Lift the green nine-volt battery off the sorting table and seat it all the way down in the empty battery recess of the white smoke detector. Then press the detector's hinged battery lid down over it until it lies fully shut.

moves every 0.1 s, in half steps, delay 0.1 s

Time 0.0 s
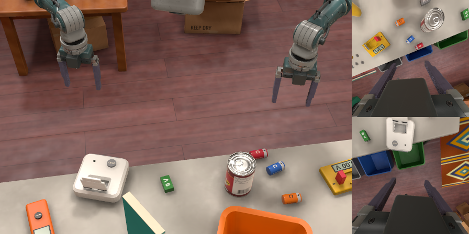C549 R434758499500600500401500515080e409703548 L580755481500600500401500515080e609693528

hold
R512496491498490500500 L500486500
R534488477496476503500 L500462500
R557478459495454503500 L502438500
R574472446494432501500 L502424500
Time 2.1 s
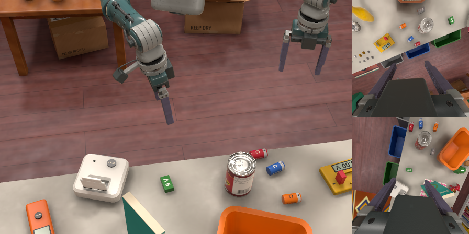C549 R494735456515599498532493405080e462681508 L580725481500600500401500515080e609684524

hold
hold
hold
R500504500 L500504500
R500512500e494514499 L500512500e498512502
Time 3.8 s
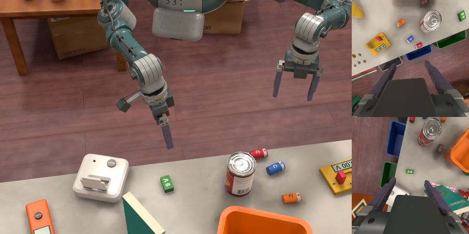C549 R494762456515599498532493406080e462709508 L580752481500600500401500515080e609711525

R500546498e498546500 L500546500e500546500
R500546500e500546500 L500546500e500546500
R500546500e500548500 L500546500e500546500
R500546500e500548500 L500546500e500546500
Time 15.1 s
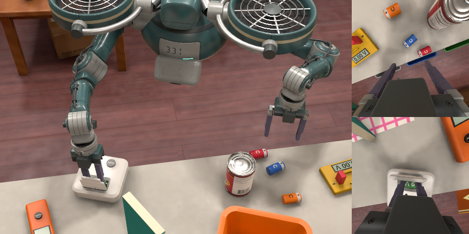C549 R443807447505599485402508518028e439753512 L580792481500600500401500515080e609752524

R503516504503500514500
R503514504502500508500
hold
hold
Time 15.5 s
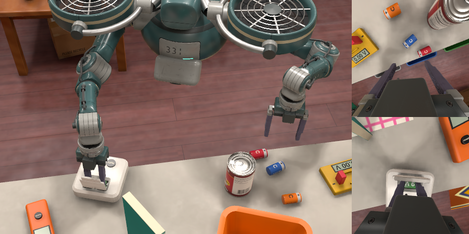C549 R443807447497599486402500518028e441753511 L579792481500600500401500515080e609752524

R504486509
R505456513
R502424508
R500410500
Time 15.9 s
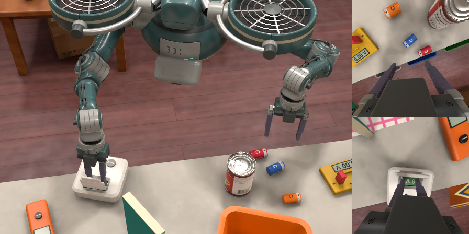C549 R444801449498599486402500518029e439750511 L580792481500600500401500515080e609752524

R499412494494500501500
R499428484488500502500
R493462465482500504500
R491496449480500504500
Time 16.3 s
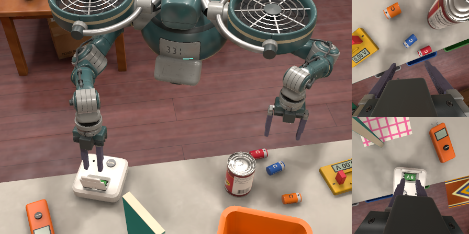C549 R443785446496598480402500518029e440743511 L580792481500600500401500515080e609752524

R494520462
R497526484
R500522498498500500500
R499514506
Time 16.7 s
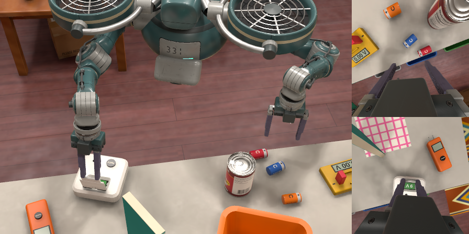C549 R442788440495596473402500518029e442743510 L580792481500600500401500515080e609752524

R502514518e469522510
R504514530e460520514
R507518543e455530520
R509522551506500499500
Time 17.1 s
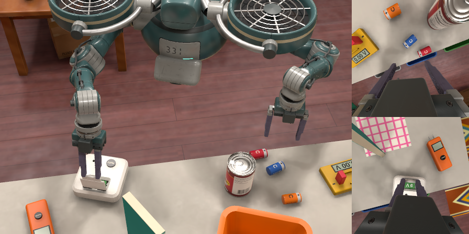C549 R443788443495596472402500518029e434748513 L580792481500600500401500515080e609752524

R509532553518500498500
R508538547530500496500
R508540539523500495500
R507544531
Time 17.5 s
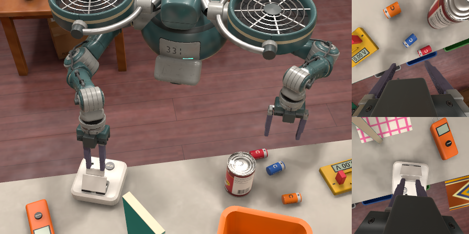C549 R445794453497599485402500518029e432751514 L580792481500600500401500515080e609752524

R503548522
R501548512
R501538504
R500528500
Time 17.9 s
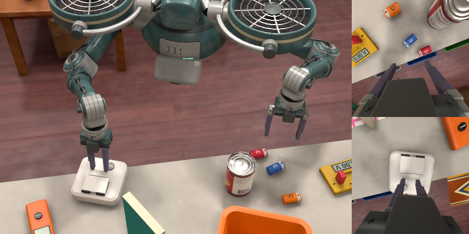C549 R445804457498599487402500518029e430758517 L580792481500600500401500515080e609752524

R500522500
R500524502
R501526504
hold
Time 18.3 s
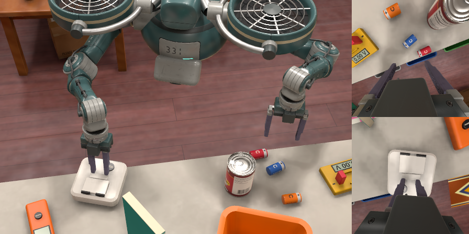C549 R445805457497599485402500518029e430758517 L579792481500600500401500515080e609752524

hold
R501502506
R501476506502500500540
R503446504502500500540
R498424502500500500540
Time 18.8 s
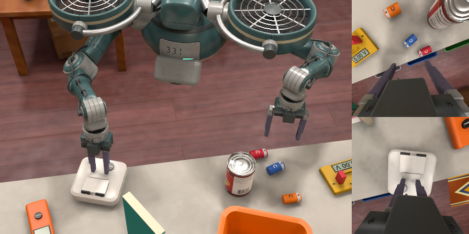C549 R446802458498599486402500518029e430756516 L580792481500600500401500515080e609752524

R500418502500500500540e500454492
R501422506500500500540e497448495
R501440506500500500540e495452497
R499460504500500500533e496462499 Le500500500
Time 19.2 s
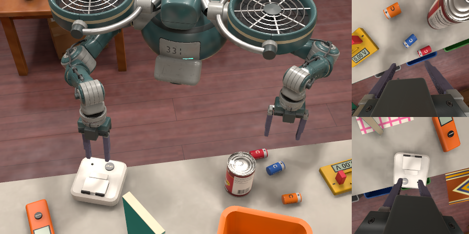C549 R446786458497599486402500518052e429746515 L580792481500600500401500515080e609752524

R500478502
R500492500
hold
hold
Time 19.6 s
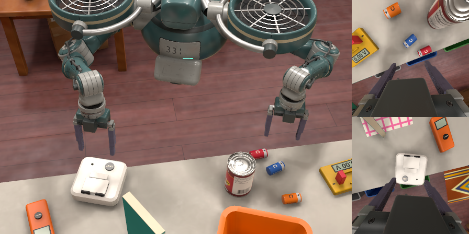C549 R446782459498599486402500518080e429744515 L580792481500600500401500515080e609752524

hold
hold
hold
hold
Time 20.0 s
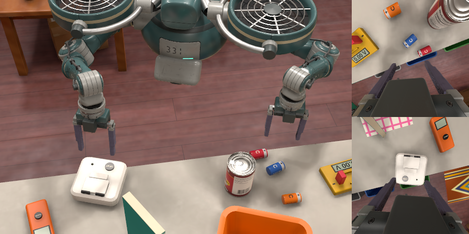C549 R446782459498599486402500518080e429744515 L580792481500600500401500515080e609752524

hold
hold
hold
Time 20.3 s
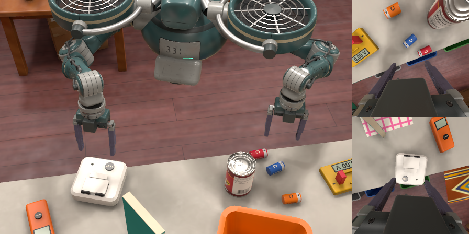C549 R446782459498599486402500518080e429744515 L580792481500600500401500515080e609752524

hold
hold
hold
hold
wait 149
done
